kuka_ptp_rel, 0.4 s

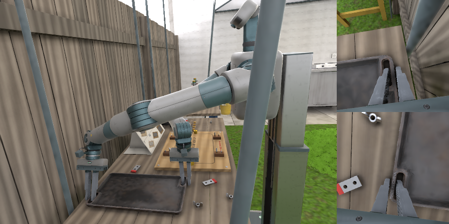R joints 63 -9 -99 97 -117 90 20, 361 191 795, 0 0 -100, 100 -2 0, 17. L joints 79 19 -110 47 76 -78 -56, 770 335 798, 1 40 -91, 100 -2 0, 17. Torso joints 752. Base. Camera 253 1014 1372, 19 -94 -27, -98 -18 -8

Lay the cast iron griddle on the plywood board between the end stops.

R: PTP_REL {A1 0.02, A2 -0.14, A3 -0.22, A4 0.07, A5 -0.34, A6 0.12, A7 0.32}
R: GRIP(0.0)
L: PTP_REL {A1 -0.10, A2 -0.19, A3 0.09, A4 -0.55, A5 0.16, A6 -0.04, A7 -0.43}
L: GRIP(0.0)
